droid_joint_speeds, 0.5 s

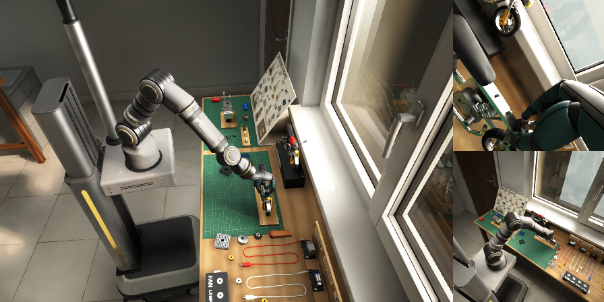R joints 35 29 -1 110 108 13 -137, 497 -267 116, 10 -23 -97, 99 -9 13, 12, tips 12 23 104, 13 57 106, 6 38 56. Torso joints 527. Base. Camera 264 -956 998, 10 72 -68, 98 -19 -5

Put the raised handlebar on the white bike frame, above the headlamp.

[0.05, -0.07, 0.06, 0.01, -0.30, -0.03, 0.29, 0.85, 0.000, -0.003, 0.000, 0.000, 0.000, 0.000, 0.000, 0.000, 0.010, 0.000, 0.000, 0.000, 0.000]
